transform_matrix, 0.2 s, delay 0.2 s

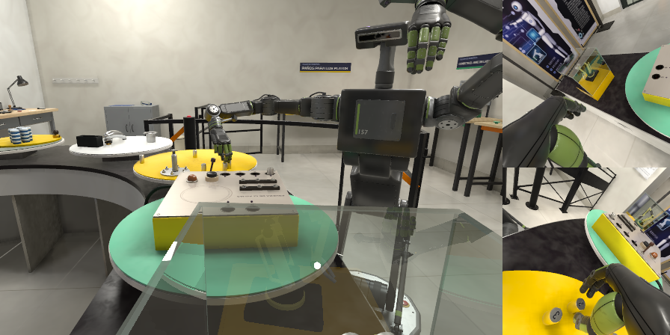R 198 -607 147, -1 0 -100, 58 82 -1, 32, tips 15 24 124, 24 70 125, 6 70 125, -10 40 66, -21 39 59. L 476 95 503, 0 0 -100, -100 0 0, 96, tips 15 12 123, 21 -106 124, 4 -106 125, -13 -107 122, -28 -104 102. Base. Camera 1272 104 464, -85 -46 -27, -47 88 0
right matrix: -0.815 0.579 -0.010 0.198 0.579 0.815 0.000 -0.607 0.008 -0.006 -1.000 0.147; gripper: 0.032; thumb: 0.015 0.024 0.124; index: 0.024 0.070 0.125; middle: 0.006 0.070 0.125; ring: -0.010 0.040 0.066; little: -0.021 0.039 0.059
left matrix: 0.001 -1.000 -0.001 0.476 -1.000 -0.001 0.001 0.095 -0.001 0.001 -1.000 0.503; gripper: 0.096; thumb: 0.015 0.012 0.123; index: 0.021 -0.106 0.124; middle: 0.004 -0.106 0.125; ring: -0.013 -0.107 0.122; little: -0.028 -0.104 0.102
base: 0.000 0.000 0.000

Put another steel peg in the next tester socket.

right matrix: -0.815 0.580 -0.008 0.200 0.580 0.815 -0.002 -0.607 0.006 -0.006 -1.000 0.130; gripper: 0.031; middle: 0.006 0.071 0.125
